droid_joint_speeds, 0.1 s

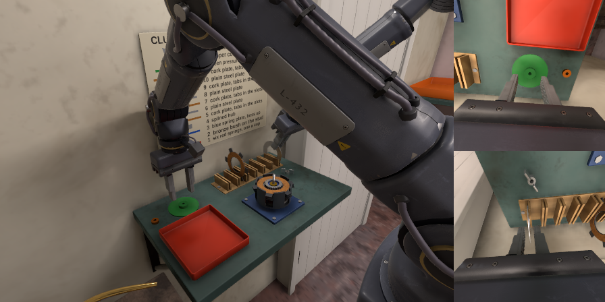R joints -27 49 -1 94 119 -28 -115, 570 10 82, 49 8 -87, -15 99 0, 16. L joints 18 42 5 80 -28 56 10, 536 350 50, 0 0 -100, -15 99 -1, 41. Torso joints 470. Base. Camera 19 495 408, 79 -43 -43, -49 -87 -4

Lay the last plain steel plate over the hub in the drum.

[0.00, 0.00, 0.00, 0.00, 0.00, 0.00, 0.00, 1.00, 0.00, 0.00, 0.00, 0.00, 0.00, 0.00, 0.00, 0.63, 0.000, 0.000, 0.000, 0.00]
